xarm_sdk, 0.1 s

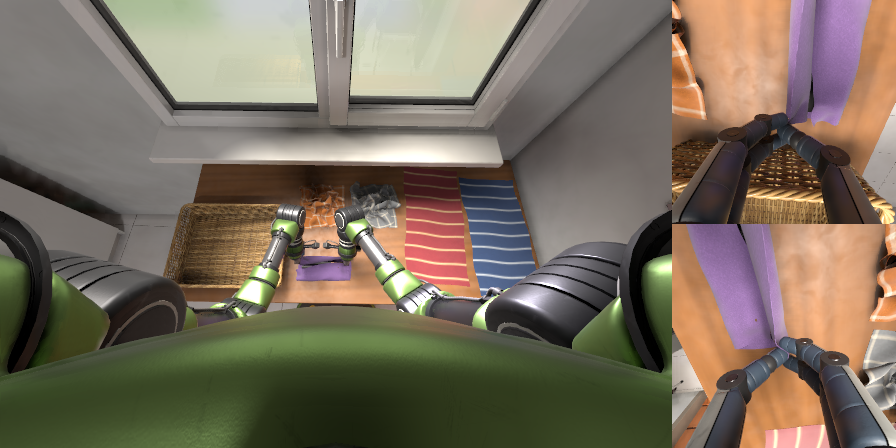R 328 -40 75, 3 0 -100, 100 -4 3, 0, tips 0 -4 146, 12 4 147, -12 5 147. L 333 142 74, 2 0 -100, -100 3 -2, 0, tips 0 1 145, 12 -4 147, -12 -1 147. Base. Head 0 69. Camera 88 0 1027, 36 0 -93, 0 -100 0
right.set_servo_cartesian([327.8, -40.2, 75.0, 178.1, 0.2, 87.6])
right.set_gripper_position(0)
right.move_thumb(0.0, -3.5, 145.9)
right.move_index(11.5, 3.8, 147.1)
right.move_middle(-11.5, 4.8, 147.5)
left.set_servo_cartesian([333.0, 141.9, 74.3, -178.6, -0.1, -91.8])
left.set_gripper_position(0)
left.move_thumb(0.0, 1.3, 144.9)
left.move_index(11.5, -4.3, 147.0)
left.move_middle(-11.5, -1.2, 146.9)
base.move(0.0, 0.0, 0.0)
head.move(0.0, 68.7)

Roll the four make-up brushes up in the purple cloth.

right.set_servo_cartesian([329.3, -40.0, 74.6, 178.2, 0.2, 87.6])
right.set_gripper_position(3)
right.move_thumb(0.0, 18.9, 132.4)
right.move_index(11.5, -14.3, 138.1)
right.move_middle(-11.5, -14.2, 137.4)
left.set_servo_cartesian([333.9, 142.0, 73.9, -178.6, 0.0, -91.8])
left.move_thumb(0.0, -18.9, 133.1)
left.move_index(11.5, 13.5, 138.2)
left.move_middle(-11.5, 16.0, 137.6)
base.move(0.1, 0.0, 0.0)
